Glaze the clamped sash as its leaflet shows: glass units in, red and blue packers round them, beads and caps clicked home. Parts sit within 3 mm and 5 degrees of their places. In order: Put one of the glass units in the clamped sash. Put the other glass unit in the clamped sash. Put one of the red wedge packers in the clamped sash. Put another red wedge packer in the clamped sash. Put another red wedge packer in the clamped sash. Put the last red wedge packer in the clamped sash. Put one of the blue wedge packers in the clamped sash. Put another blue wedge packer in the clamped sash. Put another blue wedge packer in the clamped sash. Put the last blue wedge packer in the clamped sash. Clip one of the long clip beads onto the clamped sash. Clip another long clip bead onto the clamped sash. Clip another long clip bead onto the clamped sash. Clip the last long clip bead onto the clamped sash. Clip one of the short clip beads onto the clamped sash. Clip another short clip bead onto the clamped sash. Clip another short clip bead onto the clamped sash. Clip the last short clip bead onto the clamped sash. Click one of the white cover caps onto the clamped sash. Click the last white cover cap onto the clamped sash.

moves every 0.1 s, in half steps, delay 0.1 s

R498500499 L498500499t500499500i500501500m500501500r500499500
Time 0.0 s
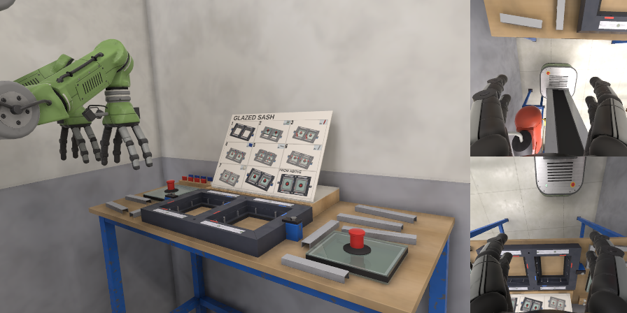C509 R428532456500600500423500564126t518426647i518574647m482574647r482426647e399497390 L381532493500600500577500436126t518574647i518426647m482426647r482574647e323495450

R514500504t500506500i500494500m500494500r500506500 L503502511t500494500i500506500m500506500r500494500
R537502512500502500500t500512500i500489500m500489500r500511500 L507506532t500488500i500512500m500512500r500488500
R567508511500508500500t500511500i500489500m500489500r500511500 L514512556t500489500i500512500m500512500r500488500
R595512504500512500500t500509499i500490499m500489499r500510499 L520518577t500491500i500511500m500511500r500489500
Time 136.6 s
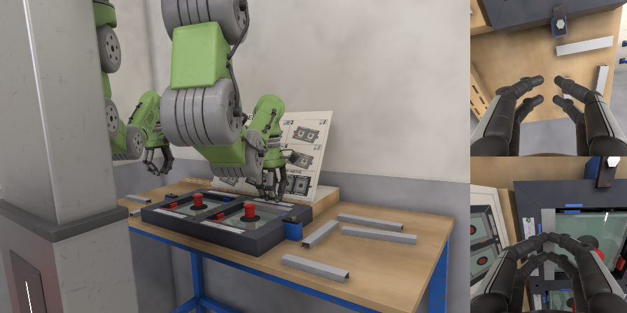C509 R526569482500600501436501423000t519491646i518507645m482506645r482491645e500525412 L425558553501600500422501438015t518516647i518485647m482484647r482515646e419522481

R600500431
R607500435
R613498448
R620498465
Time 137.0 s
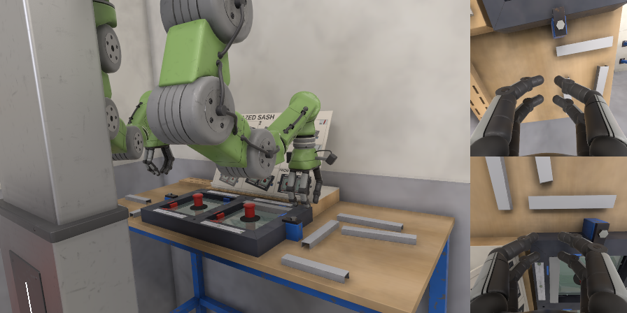C509 R548569469499600501436500423031t519477647i518523647m482523647r482477646e504524407 L425558553501600500422501438015t518516647i518485647m482484647r482515646e419522481

R623500479
R623500488
R616504491
R602510492
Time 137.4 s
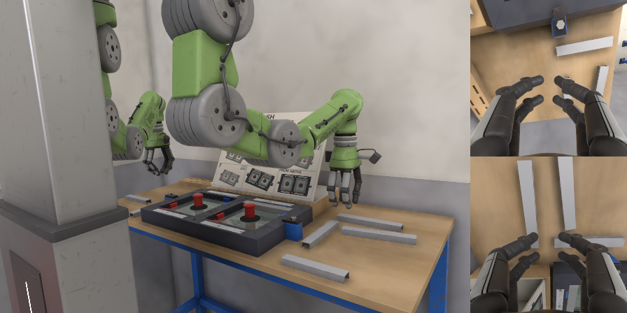C509 R574570465499600500436499423031t519476647i518523647m482524647r482477647e517521412 L425558553501600500422501438015t518516647i518485647m482484647r482515646e419522481

R566524494
R530534496
R508526498
hold
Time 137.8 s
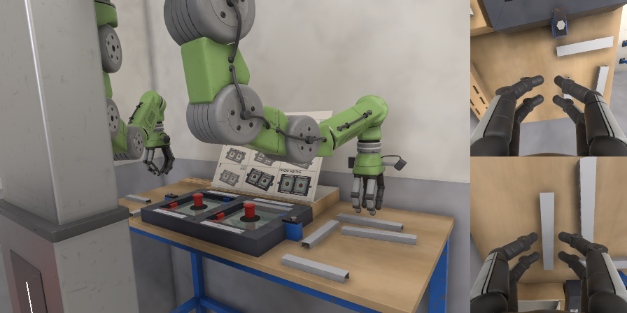C509 R586576464499600500436499423031t519476647i518523647m482524647r482476647e526519416 L426558553500600500422501438015t518516647i518485647m482484647r482515646e419522480

hold
hold
R500500500
hold
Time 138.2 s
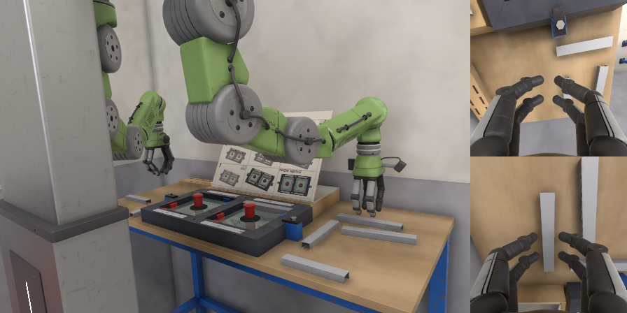C509 R586576464500600500436500423031t519476647i518523647m482524647r482476647e526520416 L425558553500600500422501438015t518516647i518485647m482484647r482515646e419522480

R498510499500502500500
R498528499
R498538499t500506500i500495500m500495500r500505500
R501534498
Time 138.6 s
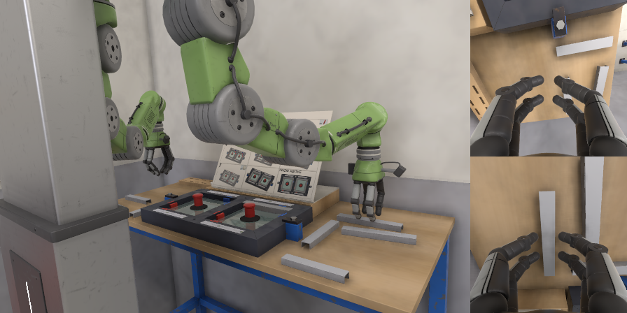C509 R586580464500600500436500423031t519476647i518523647m482523647r482477647e526521416 L425558552500600500422501438015t518516647i518485647m482484647r482515646e419522480

R499522497t500506500i500495500m500495500r500505500
Rt500503499i500496499m500497499r500503499
Rt500507497i500490497m500490497r500509497
Rt500512495i500483493m500483494r500516494
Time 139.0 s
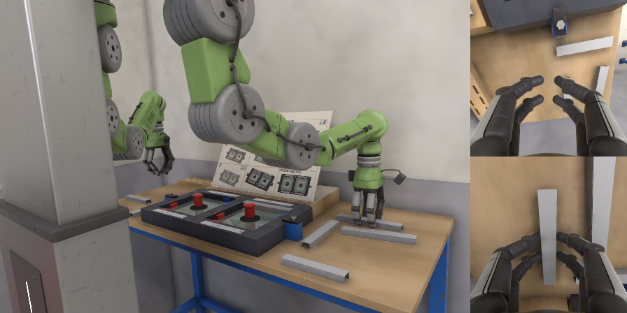C509 R586584464500600500436500423022t519482647i518519647m482519646r482481646e526523416 L426558553500600500422501438015t518516647i518485647m482484647r482515646e419522480

Rt500514495i500480492m500481493r500518493
Rt500513495r500518493
hold
R500494500
R498486499
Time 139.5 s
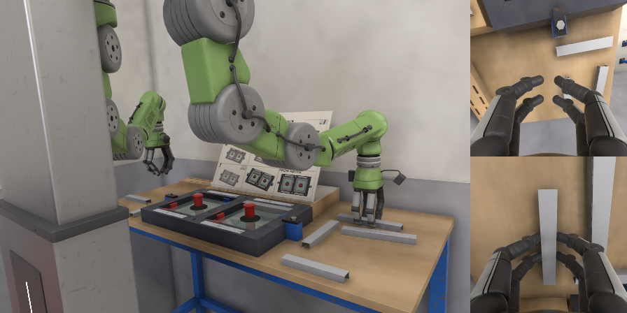C509 R586584464500600500436500423019t519483646i518518646m482517646r482483646e526523416 L426558553500600500422500438015t518516647i518485647m482484647r482515646e419522480

R497470498
R495450497
R480432498
R456420496
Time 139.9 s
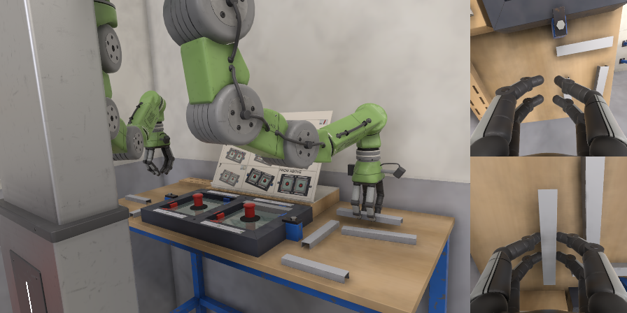C509 R586578464500600500436501423019t519483646i518518646m482517646r482483646e526521416 L426558553500600500422500438015t518516647i518485647m482484647r482515646e419522480

R430428494
R404450490
R388476490
R380492491500500504500
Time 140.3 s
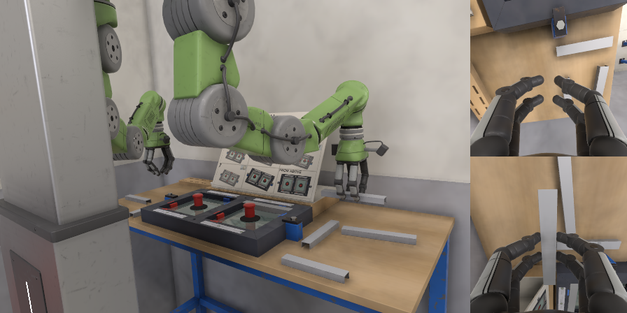C509 R572564463501600501436501423019t519483646i518518646m482517646r482483646e516519411 L426558553500600500422500438015t518516647i518485647m482484647r482515646e419522480

R380498491
R381502489501500505500
R381502489
R379502490501500505500
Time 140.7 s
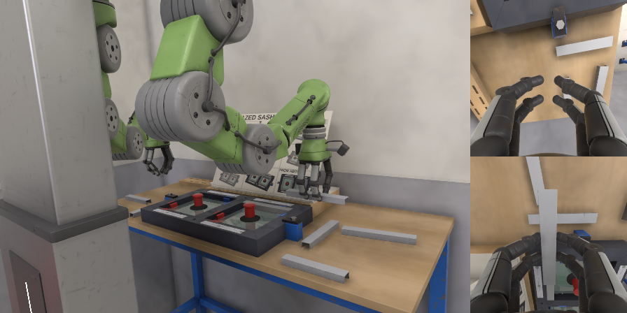C509 R547563461500600502436502424019t519483646i518518646m482517646r482483646e502522401 L425558553500600500422500438015t518516647i518485647m482484647r482515646e419522481

R379500490
R380502488500500504500
R380502488500500504500
R380506488
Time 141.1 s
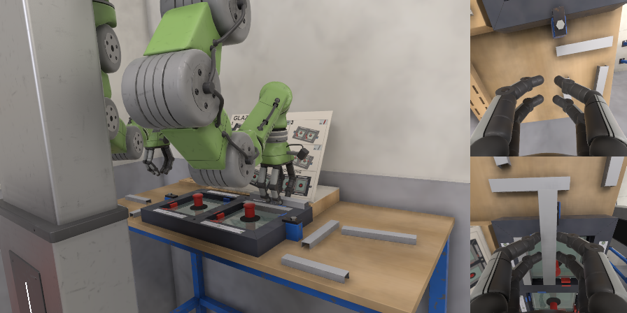C509 R521563459499600503436501424019t519483646i518518646m482517646r482483646e493524390 L425558553500600500422500438015t518516647i518485647m482484647r482515646e419522481

R390512490500500504500
R404522490e500514472
R428530493
R457536494501500503500
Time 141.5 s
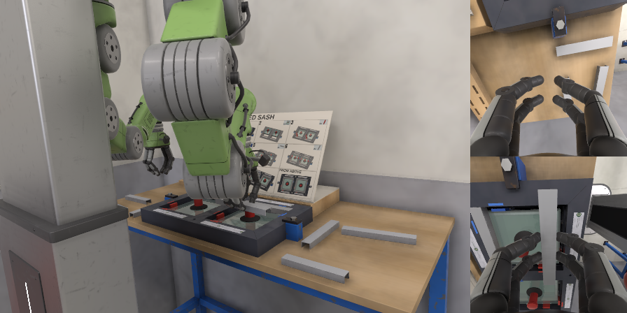C509 R498565457498600503435501424019t519483646i518518646m482517646r482483646e491527383 L425558553500600500422500438015t518516647i518485647m482484647r482515646e419523481

R481530496
R493514496
R497502498
hold
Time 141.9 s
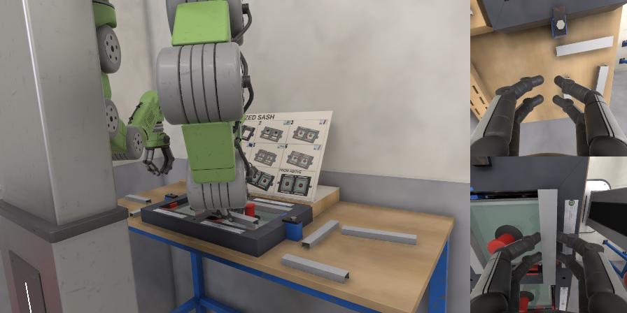C509 R492571457497600503435500424019t519483646i518518646m482517646r482483646e491530381 L425558553500600500422500438015t518516647i518485647m482484647r482515646e419523481

hold
R503506499491498511500
R505514503483498518500
R503512502488498514500e501486526
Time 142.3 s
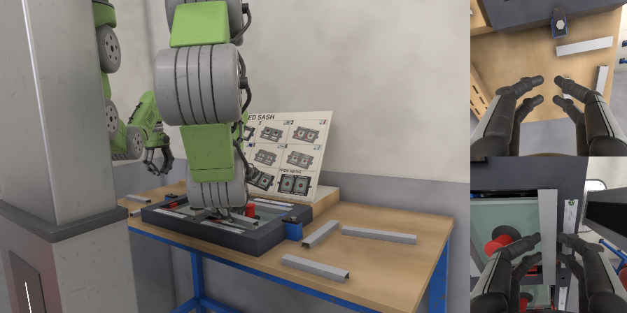C509 R492572457492600499436493423019t519483646i518518646m482517646r482483646e491530382 L425558552500600500422501438015t518516647i518485647m482484647r482515646e419523481

R501508498e500490504
R501506494500500500500e500496496
R502502492
R501502494496500495500
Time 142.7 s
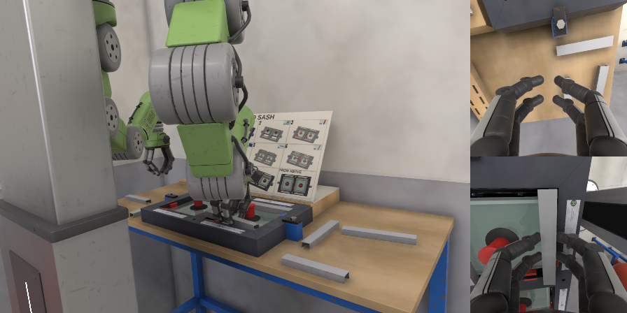C509 R493574457488599494437488423019t519483646i518517646m482517646r482483646e491528385 L425558553500600500422501438015t518516647i518485647m482484647r482515646e419522481

R502502497493498492500
R499502497
R497500498499500497500t500510496i500486495m500487495r500513495
Rt500503499i500495499m500495499r500505499
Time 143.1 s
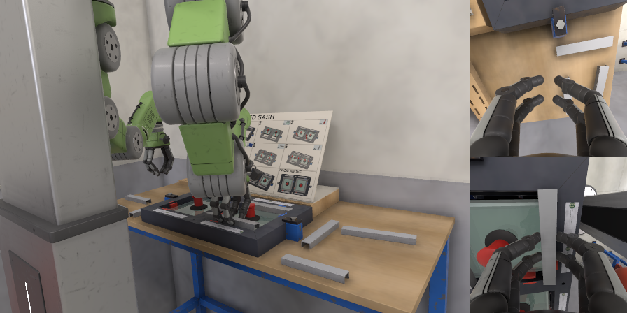C509 R493574456492599491437488423019t519483646i518517646m482517646r482483646e491527387 L425558553500600500422500438015t518516647i518485647m482484647r482515646e419522481

R499500497t500499500i500501500m500501500r500499500
Rt500499500r500499500
Rt500499500i500502500m500502500r500499500
Rt500498500i500503500m500503500r500498500
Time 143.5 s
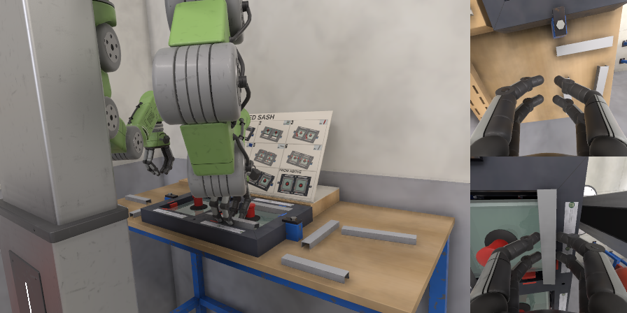C509 R493574456492599491437488423022t519481647i518519646m482519646r482480646e491527387 L425558553500600500422501438015t518516647i518485647m482484647r482515646e419522481

Rt500497499i500504500m500504500r500497499
Ri500504500m500504500
Rt500499500i500504500m500504500r500499500
Ri500502500m500501500
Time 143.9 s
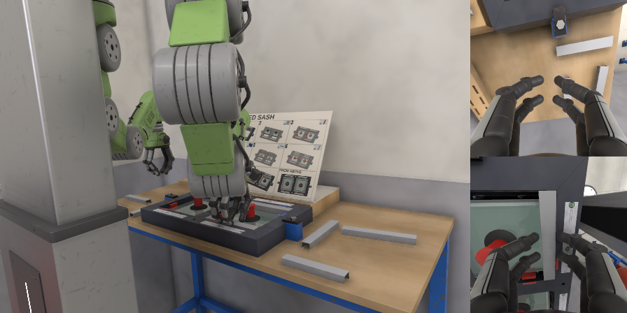C509 R493574456492599491437488423029t519478646i518522646m482522646r482478646e491527387 L425558553500600500422501438015t518516647i518485647m482484647r482515646e419522481

R499498497501500498500t500501501i500499501m500498501r500501501
R498490496509500492500t500504500i500497500m500496500r500504500
R497484494518500485500t500505500i500496500m500496500r500504500
R497486494514500487500t500505500i500495500m500495500r500505500
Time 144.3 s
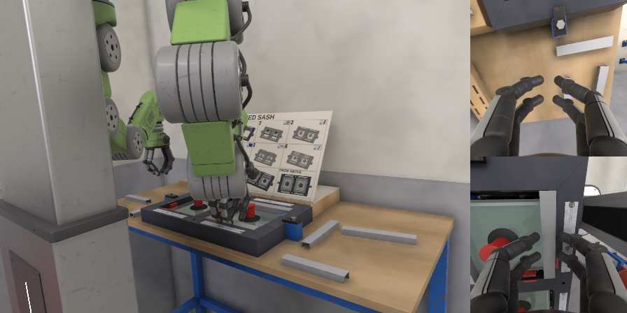C509 R493573456496600496437494423026t519480647i518522646m482521647r482480646e491527385 L425558553500600500422500438015t518516647i518485647m482484647r482515646e419522481

R499494497t500505500m500495500r500504500
Rt500505500i500496500m500495500r500504500
Rt500505500i500496500m500495500r500504500
Rt500505500i500496500m500495500r500504500
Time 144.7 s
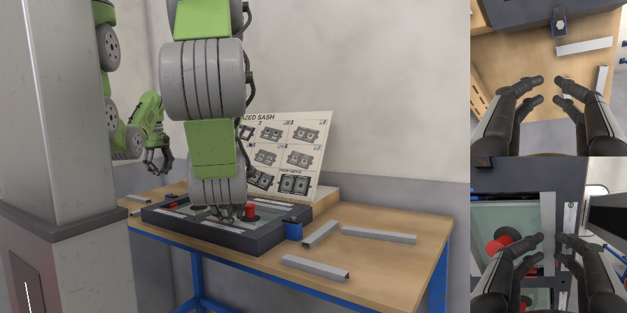C509 R493572456500600500436500423015t519487647i518517646m482515647r482484646e492528381 L425558552500600500422501438015t518516647i518485647m482484647r482515646e419522481

Rt500505500i500496500m500495500r500504500
R499500497t500505500i500496500m500495500r500505500
Rt500505500i500496500m500495500
R501502498t500504500i500496500m500495500r500505500
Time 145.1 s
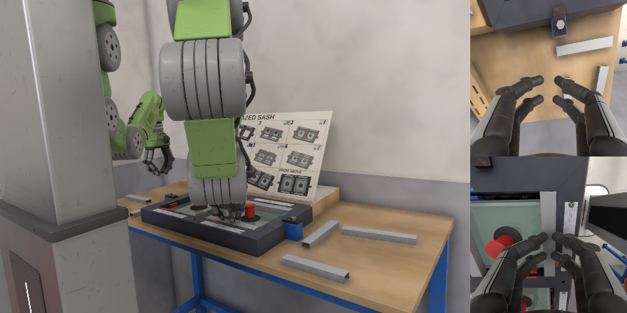C509 R492572456500600500436500423004t519493647i518512646m482510647r482489646e492528381 L425558553500600500422501438015t518516647i518485647m482484647r482515646e419522481

Ri500495500m500495500r500505500
R501502498i500495500r500505500
R501506498i500495500
R499510497t500502499i500497499m500496499r500503499
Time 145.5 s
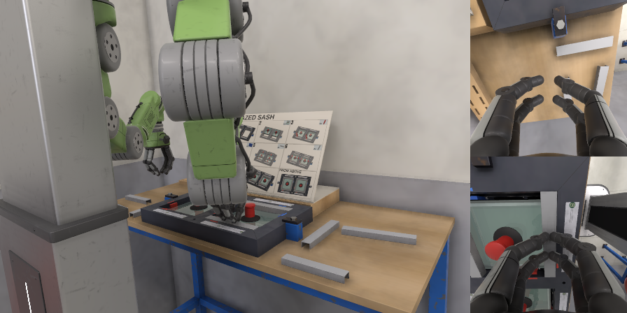C509 R493572456500600500436500423000t519495647i518509647m482507647r482493647e491529382 L425558553500600500422500438015t518516647i518485647m482484647r482515646e419522481

R499514497t500505498i500494497m500493497r500506497
R499520497m500493497
R499524497t500509496i500489495m500487494r500512494
R499530497t500513493i500482491m500480490r500519490
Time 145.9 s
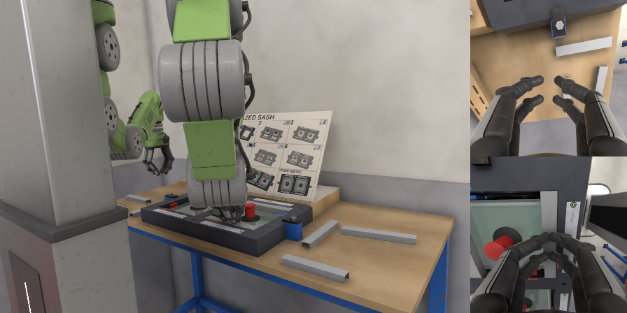C509 R493573456500600501436501423000t519496646i518508646m482506647r482494646e491529382 L425557552501600500422501438015t518516647i518485647m482484647r482515646e419522481

Rt499514493i500480490m500479489r500520490
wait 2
R500516496
R500504496
R500492496
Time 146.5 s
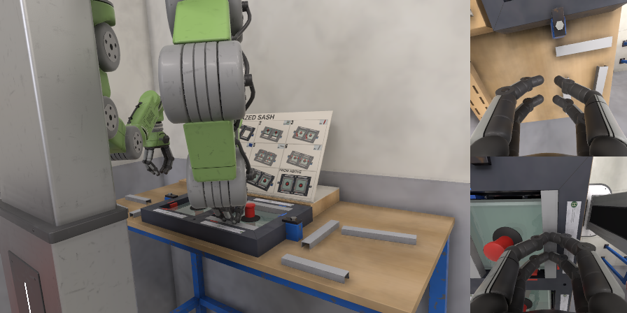C509 R493573457500600501436501423000t519497646i518507646m482505646r482495646e492530382 L425558552501600500422501438015t518516647i518485647m482484647r482515646e419523481

R503480495i500481491m500480490
R519466495t500505496i500489494m500489494r500511494
R542462492t500490500i500505499m500506499r500494499
R575474490500498500500t500481500i500515500m500517500r500483500
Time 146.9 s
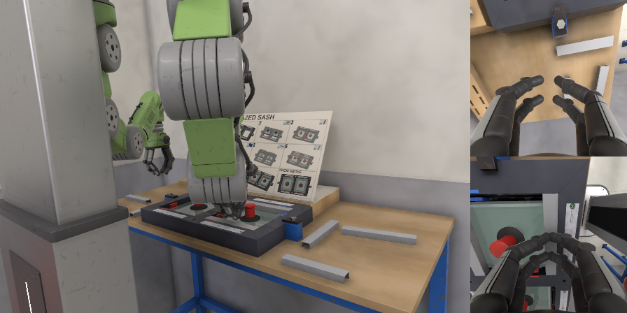C509 R494570456500600500437500423000t518497646i518507646m482505646r482494646e491527382 L425558553500600500422500438015t518516647i518485647m482484647r482515646e419522481

R601492489t500482501i500517502m500518501r500482501
R615500488500496500500i500513502
R620500489501494498500
R621498487499492497500r500498500
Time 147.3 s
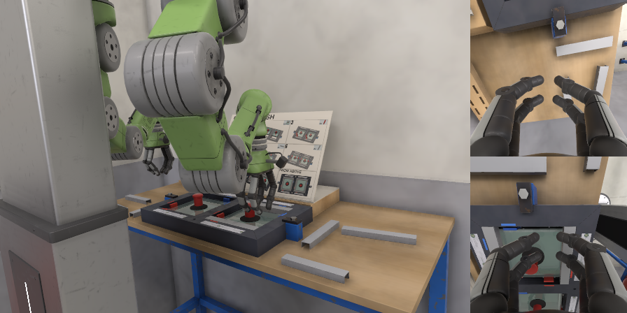C509 R514566455499600500438499422029t518477646i518522647m482521646r482478646e490524384 L425558553501600500422501438015t518516647i518485647m482484647r482515646e419522481

R619498486499492497500
R621498487501492498500
R622500485501490498500
R620498480500490496500
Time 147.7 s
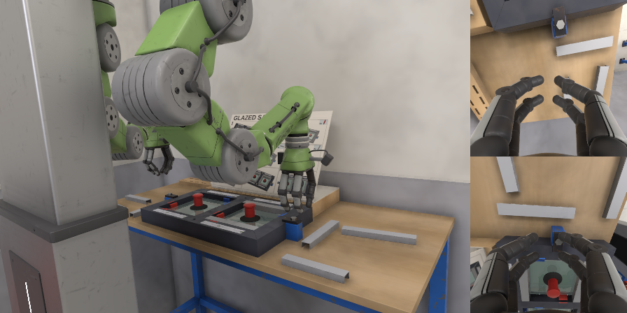C509 R540566452498600500442499418032t518476646i518524647m482524647r482476647e495522393 L425558553501600500422501438015t518516647i518485647m482484647r482515646e419522481

R619498474500492496500
R618498469
R614500467499496497500
R599516469
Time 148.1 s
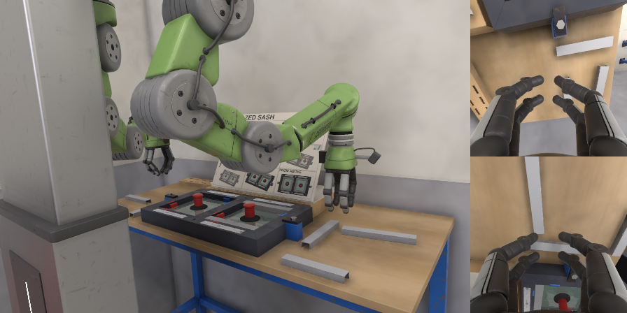C509 R566566448499600500447499415032t518476646i518524647m482524647r482476647e507520401 L425558553501600500422501438015t518516647i518485647m482484647r482515646e419522481

R580532477
R547542486
R520542493
R502528497
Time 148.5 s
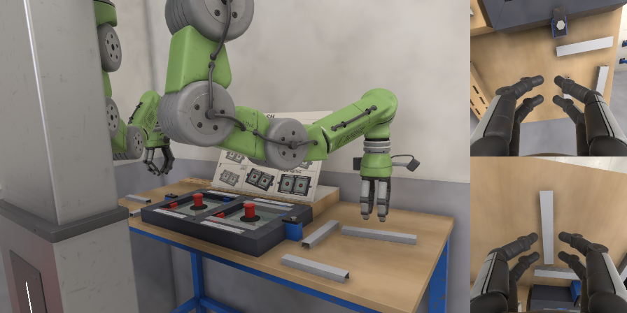C509 R583572443498600500448499414032t518476646i518524647m482524647r482476647e518520404 L426558553500600500422501438015t518516647i518485647m482484647r482515646e419522480

R498508499
hold
hold
hold
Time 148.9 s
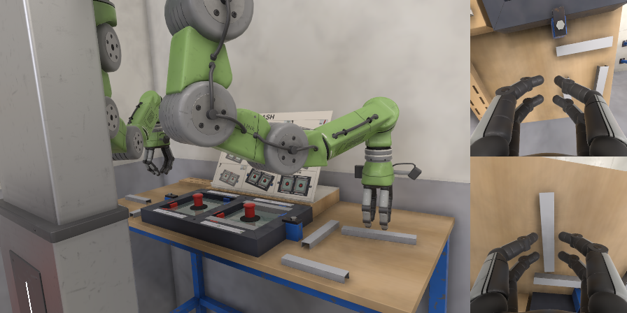C509 R583576443500600500448500414032t518476646i518524647m482524647r482476647e518522404 L425558552500600500422501438015t518516647i518485647m482484647r482515646e419522480

hold
R500518500501498498500
R498536499t500503500i500497500m500497500r500503500
R498538499t500505500i500494500m500495500r500505500
R499528497m500495500
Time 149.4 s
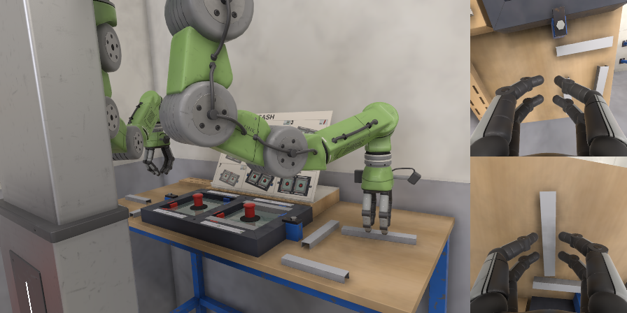C509 R583580443500600500449500414031t518477646i518523647m482523647r482476647e517524403 L426558552500600500422501438015t518516647i518485647m482484647r482515646e419522480

R499516497t500504500i500495500m500495500r500505500
Rt500504499i500494498m500494498r500506498
Rt500508497i500487495m500488496r500512496
Rt500513495i500480492m500481492r500518493
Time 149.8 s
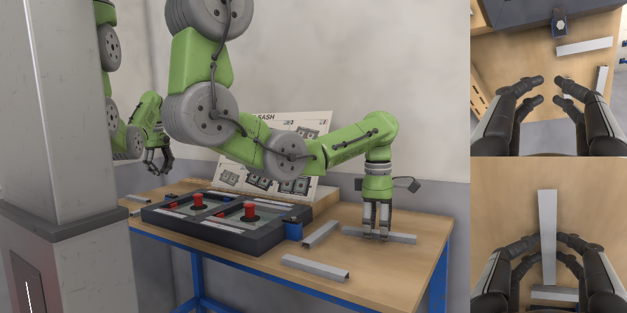C509 R583584443500600500449500414020t518482646i518518646m482518646r482482646e517525403 L425558552500600500422501438015t518516647i518485647m482484647r482515646e419522480

Rt500513495i500481492m500481492r500518493
hold
R498496499
R498490499m500483493
R498478499
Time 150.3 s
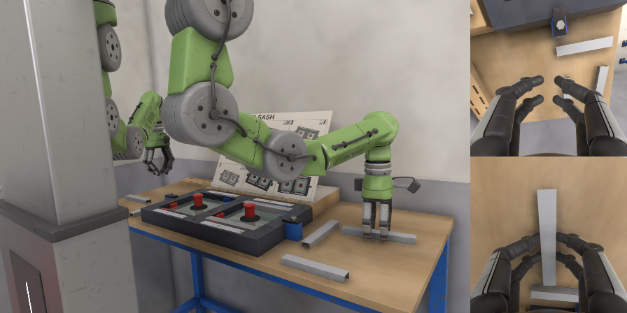C509 R583584443500600500449500414019t518482646i518517646m482517646r482482646e517525403 L426558553500600500422501438015t518516647i518485647m482484647r482515646e419522480

R494460503
R485444510
R460440530
R432448549
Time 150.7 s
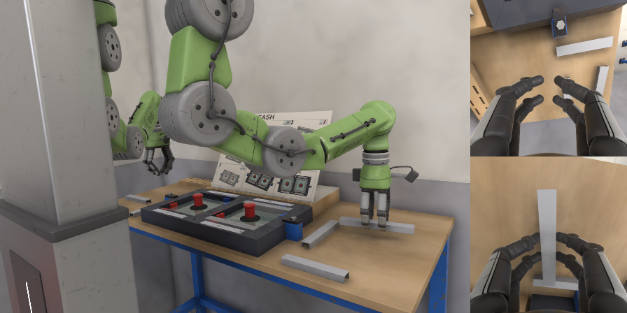C509 R582576444501600500449501414019t518482646i518517646m482517646r482482646e516523403 L426558552500600500422500438015t518516647i518485647m482484647r482515646e419522480

R416466562
R407484569499502502500
R402496573499504502500
R402498573500504500500
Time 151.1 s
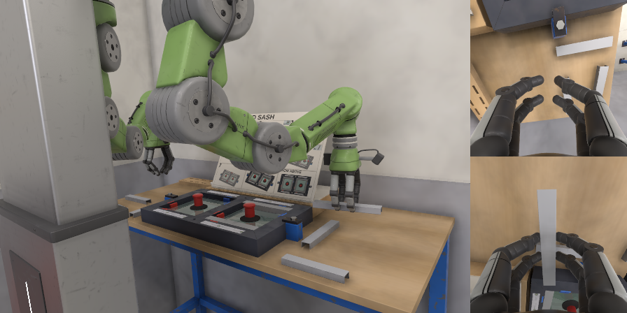C509 R565569456501600500449500414019t518482646i518517646m482517646r482482646e509521405 L425558552500600500422500438015t518516647i518485647m482484647r482515646e419522480

R402500573500506500500
R402500573500506500500
R402500573500506500500
R402500573500506500500
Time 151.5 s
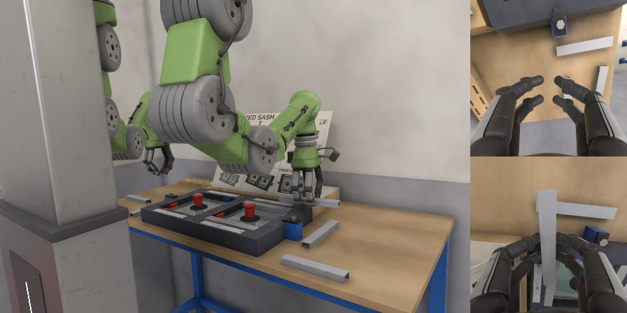C509 R544569472502600499445500416019t518482646i518517646m482517646r482482646e504523408 L425558553500600500422500438015t518516647i518485647m482484647r482515646e419522481

R403500571500506500500
R402498573502506501500
R402498573502506501500
R402498573500506500500
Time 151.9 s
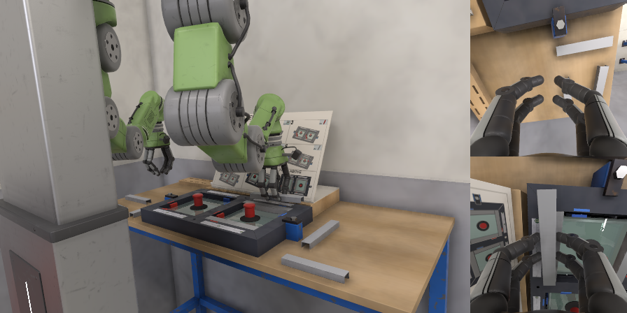C509 R524569488503600498442500419019t518482646i518517646m482517646r482482646e500523417 L425558553500600500422500438015t518516647i518485647m482484647r482515646e419522480

R403498571500506500500
R405498572500506500500
R405498572
R403498571503504499500
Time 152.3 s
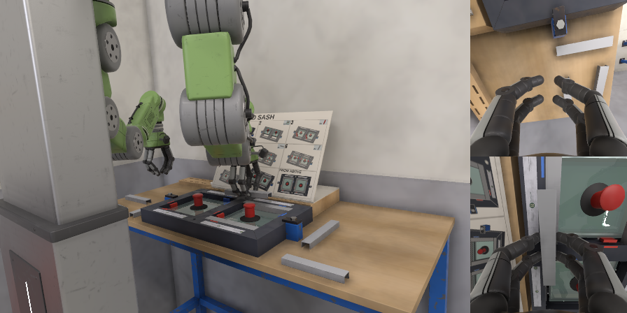C509 R503569503504600496438500422019t518482646i518517646m482517646r482482646e495521430 L425558553500600500422500438015t518516647i518485647m482484647r482515646e419522480

R412500564
R424502555502502501500
R445506540
R463508527
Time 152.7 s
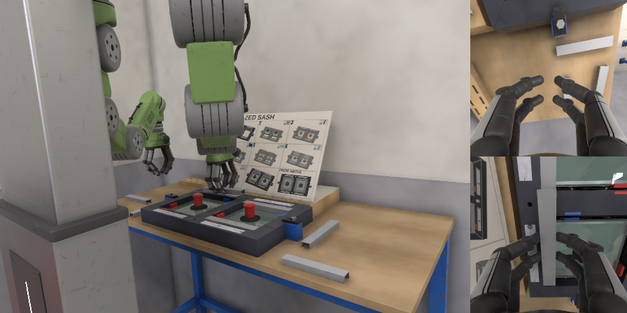C509 R484569517505600496436500423019t518482646i518517646m482517646r482482646e487516443 L425558553500600500422501438015t518516647i518485647m482484647r482515646e419522480

R481506512
hold
hold
hold
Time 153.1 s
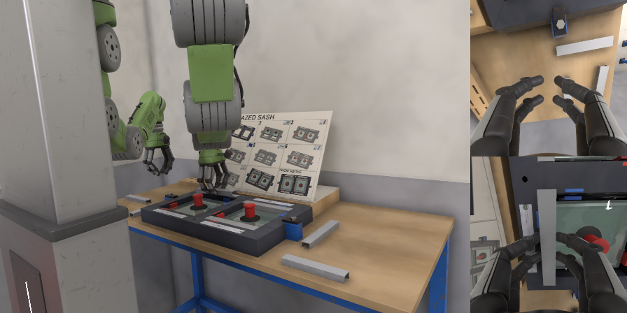C509 R479571521504600496436500423019t518482646i518517646m482517646r482482646e485514447 L425558553500600500422501438015t518516647i518485647m482484647r482515646e419522480

R499506495512502491500
R497512494521502484500e487548462
R497512494516500488500e490538473
R498508496e495514493
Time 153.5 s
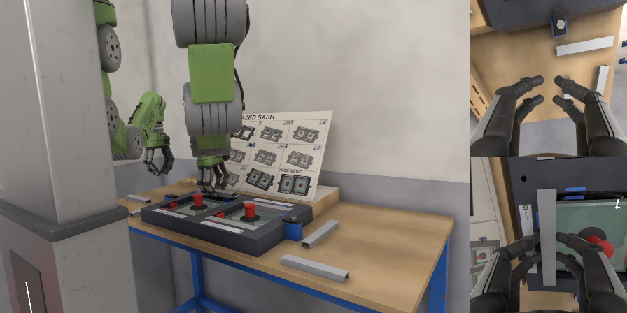C509 R479572521510599504436509424019t518482646i518517646m482517646r482482646e484519442 L425558553501600500422501438015t518516647i518485647m482484647r482515646e419523480

R499502502e499496502
hold
R500500500504500505500
R499500497508500507500
